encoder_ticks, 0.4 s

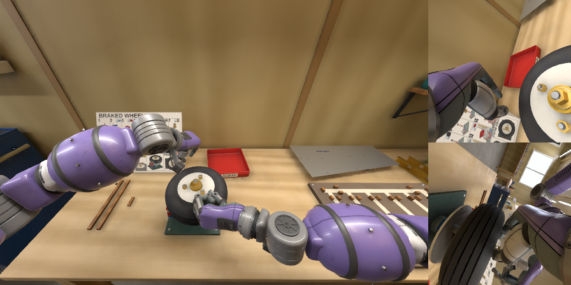R joints 84 51 -97 133 -26 -26 4, 422 28 990, 90 36 -24, -37 93 0, 14, tips 14 28 124, 15 69 126, 6 44 75, -10 40 66. L joints 89 41 -64 115 40 -75 21, 555 94 1029, 33 23 -92, -75 65 -11, 9, tips 15 -30 125, 15 -64 125, 6 -44 74, -10 -40 66. Torso joints 454. Base. Head 0 34. Camera 164 0 1358, 83 0 -56, 0 -100 0
3002,2631,942,3566,1757,1751,2096,14,14,28,124,15,69,126,6,44,75,-10,40,66,3064,2515,1318,3361,2503,1192,2285,9,15,-30,125,15,-64,125,6,-44,74,-10,-40,66,454,0,0,2048,2049,2439

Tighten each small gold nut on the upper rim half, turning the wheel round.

3009,2611,948,3537,1768,1761,2099,14,14,28,124,15,69,126,6,43,75,-10,40,66,3064,2515,1318,3362,2503,1192,2286,9,14,-29,124,15,-64,125,6,-44,74,-10,-40,66,454,0,0,2048,2049,2439
